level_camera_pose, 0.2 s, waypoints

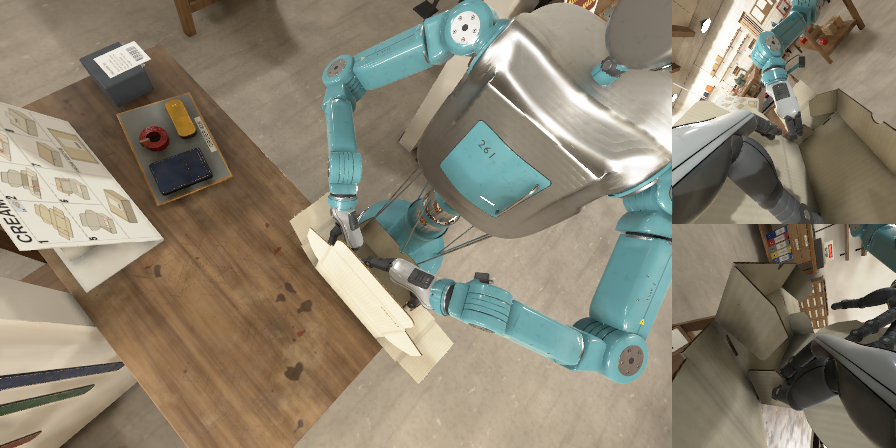R 116 773 207, -41 83 -38, 65 -2 -76, 0, tips 13 41 124, 20 53 126, 5 53 124. L 226 686 121, -19 98 -6, 77 11 -63, 96, tips 17 20 118, 21 -112 122, 4 -115 121. Base. Camera 822, 15 93 34, 99 -16 0
R529693302459583462565498424000t500500500i500500500m500500500 L556671280481598494577511437096t500500500i500500500m500500500 B500500500

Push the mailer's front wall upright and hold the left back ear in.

R529695302460584463565498424000t506525489i499480491m500494497 L559671280480598507581521446096i501496497
